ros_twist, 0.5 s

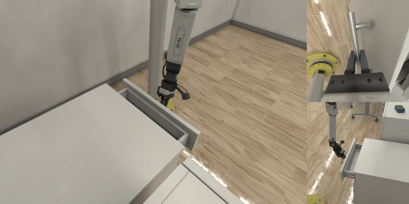R 445 24 20, 39 -18 -90, 65 -65 41, 12. Camera 964 -46 575, -71 4 -71, 1 100 5

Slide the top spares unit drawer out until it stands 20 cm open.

twist: {linear: {x: -0.108, y: 0.107, z: 0.000}, angular: {x: 0.00, y: 0.00, z: 0.00}}
gripper: {position: 0.000}
